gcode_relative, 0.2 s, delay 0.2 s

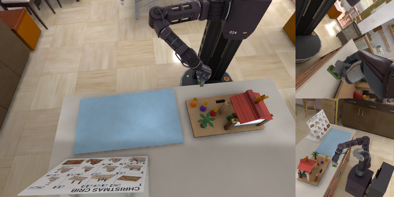R 378 -179 833, 24 7 -97, -30 95 0, 11, tips 12 26 104, 21 49 105, 5 50 105, -8 35 48, -18 34 44. Base. Camera 941 -354 1597, -47 -13 -87, -14 99 -7

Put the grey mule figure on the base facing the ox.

G91 G1 X0.0 Y0.0 Z0.0 A0.0 B0.0 C0.0 S0.0
M100 (base) -6.9 48.9 -2.3
